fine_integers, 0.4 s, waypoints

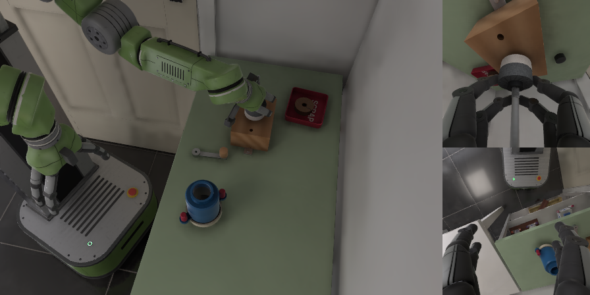R 374 -108 236, 0 0 -100, 0 100 0, 126, tips 18 -74 147, 18 74 147, -18 74 147, -18 -74 147. L 551 357 123, 4 61 -79, -100 7 0, 49, tips 19 31 147, 18 -34 147, -18 -10 141, -18 9 141. Base. Camera 824 -256 918, -29 45 -84, 85 53 0
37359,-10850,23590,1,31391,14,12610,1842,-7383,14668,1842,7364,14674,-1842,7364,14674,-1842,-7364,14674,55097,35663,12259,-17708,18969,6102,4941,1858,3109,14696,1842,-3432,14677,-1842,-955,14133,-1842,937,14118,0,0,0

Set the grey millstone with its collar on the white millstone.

37362,-10857,23588,1,31381,18,12610,1842,-7381,14668,1842,7362,14674,-1842,7362,14674,-1842,-7362,14674,55036,35700,12234,-17710,18973,6087,5250,1858,3283,14707,1842,-3616,14708,-1842,-1155,14133,-1842,1137,14118,-10,-6,1
